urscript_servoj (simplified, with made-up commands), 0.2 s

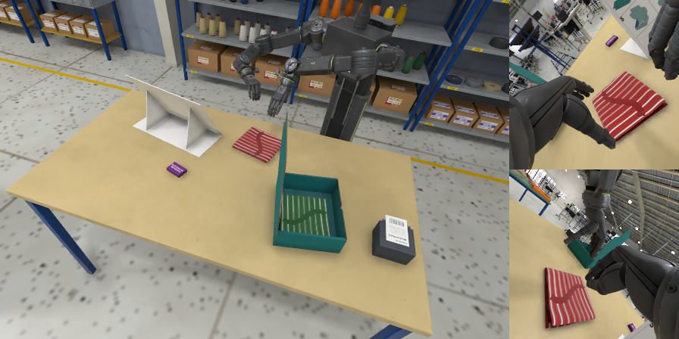R joints 52 53 -53 89 124 -51 -64, 557 -169 174, 16 48 -86, 27 82 50, 0, tips 11 34 104, 18 41 105, 3 41 105, -11 42 102, -23 44 92. L joints 105 5 -114 90 65 -73 105, 557 -49 174, 3 1 -100, -98 -20 -3, 81, tips 12 11 103, 18 -89 104, 4 -89 105, -11 -90 102, -24 -88 86. Torso joints 720. Base. Camera 1431 648 906, -52 -47 -72, -72 69 7
right: servoj([0.9033, 0.9316, -0.9167, 1.5494, 2.1637, -0.8906, -1.1135])
right: rq_move(255)
right: set_thumb([0.011, 0.034, 0.104])
right: set_index([0.018, 0.041, 0.105])
right: set_middle([0.003, 0.041, 0.105])
right: set_ring([-0.011, 0.042, 0.102])
right: set_little([-0.023, 0.044, 0.092])
left: servoj([1.8353, 0.0842, -1.9874, 1.5742, 1.1371, -1.2812, 1.8239])
left: rq_move(0)
left: set_thumb([0.012, 0.011, 0.103])
left: set_index([0.018, -0.089, 0.104])
left: set_middle([0.004, -0.089, 0.105])
left: set_ring([-0.011, -0.090, 0.102])
left: set_little([-0.024, -0.088, 0.086])
set_torso([0.720])
set_base([0.000, 0.000, 0.0000])

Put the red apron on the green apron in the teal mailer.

right: servoj([0.9047, 0.9306, -0.9183, 1.5508, 2.1610, -0.8887, -1.1102])
right: set_thumb([0.010, 0.038, 0.103])
right: set_index([0.018, 0.039, 0.104])
right: set_middle([0.004, 0.039, 0.104])
right: set_ring([-0.011, 0.043, 0.102])
left: servoj([1.8359, 0.0878, -1.9877, 1.5780, 1.1361, -1.2801, 1.8248])
set_base([0.018, -0.034, 0.0165])
